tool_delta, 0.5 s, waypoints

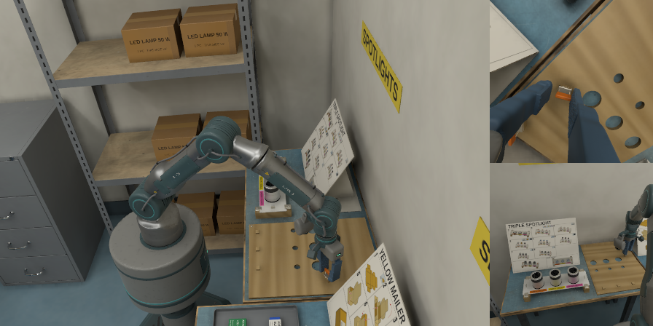R 146 1141 924, -1 100 0, -50 -1 87, 34. Base. Camera 1183, -6 60 80, 99 10 0

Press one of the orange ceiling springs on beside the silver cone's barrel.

R500500494500500500466 B500500500
